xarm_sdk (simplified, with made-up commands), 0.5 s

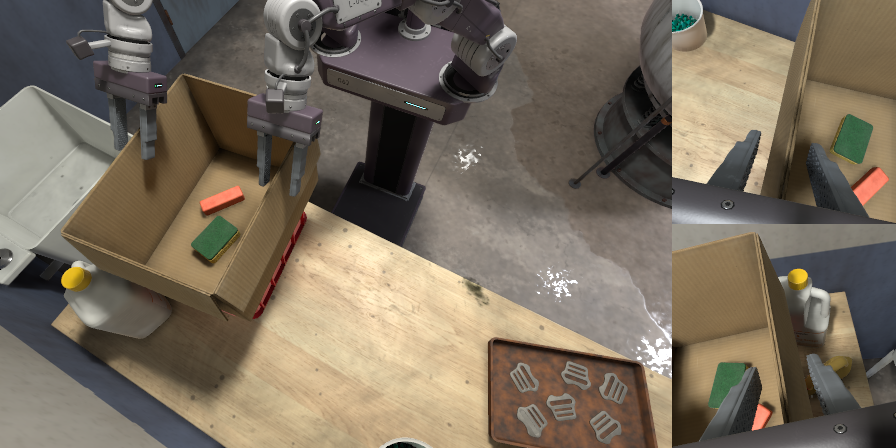R 630 -342 1308, 62 4 -78, 7 -100 1, 50. L 582 -50 1307, 52 5 -86, 7 -100 -1, 50. Camera 838 195 1862, -37 -19 -91, -43 90 -2
right.set_servo_cartesian([629.8, -342.1, 1307.9, 179.4, -38.6, 4.5])
right.set_gripper_position(386)
left.set_servo_cartesian([581.7, -49.5, 1307.5, -179.0, -31.2, 3.6])
left.set_gripper_position(389)

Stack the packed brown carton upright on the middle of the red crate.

right.set_servo_cartesian([622.6, -341.3, 1325.1, 180.0, -38.2, 4.1])
left.set_servo_cartesian([573.7, -49.3, 1325.6, -179.8, -31.7, 4.0])
